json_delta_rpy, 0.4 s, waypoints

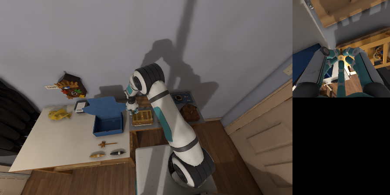R 554 237 965, 0 0 -100, -97 -25 0, 23, tips 0 -19 147, 18 -6 147, 12 16 147, -12 16 147, -19 -6 147. Base. Camera 18 180 1829, 62 -7 -78, -11 -99 0

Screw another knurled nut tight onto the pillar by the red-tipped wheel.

{"arm": {"position": {"x": 0.8, "y": 0.0, "z": -1.0}, "rotation": {"roll": -0.1, "pitch": 0.1, "yaw": -1.0}, "grip": 0.09, "thumb": {"thumb_x": 0.0, "thumb_y": 5.0, "thumb_z": 0.0}, "index": {"index_x": -5.0, "index_y": 2.0, "index_z": 0.0}, "middle": {"middle_x": -3.0, "middle_y": -5.0, "middle_z": 0.0}, "ring": {"ring_x": 3.0, "ring_y": -4.0, "ring_z": 0.0}, "little": {"little_x": 5.0, "little_y": 2.0, "little_z": 0.0}}, "base": {"forward": 0.0, "left": -0.1, "turn_left": 0.0}}
